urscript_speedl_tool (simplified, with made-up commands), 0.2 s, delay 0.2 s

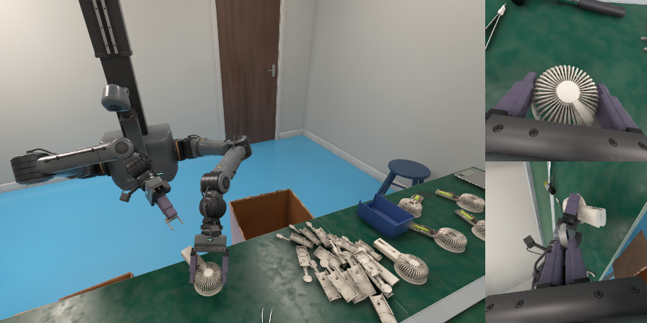R -244 500 566, 61 50 -61, -35 87 36, 8. L -120 627 428, -4 67 -74, -100 -8 -2, 82. Base. Camera 1452, -2 48 87, 100 3 0

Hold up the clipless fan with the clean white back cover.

right: speedl(in_tool([0.016, -0.020, 0.010, 0.00, 0.00, 0.00]), a=5)
right: rq_move(240)
left: speedl(in_tool([0.048, 0.001, -0.029, -0.24, -0.35, -0.29]), a=5)
left: rq_move(59)
set_base([0.000, 0.000, 0.00])
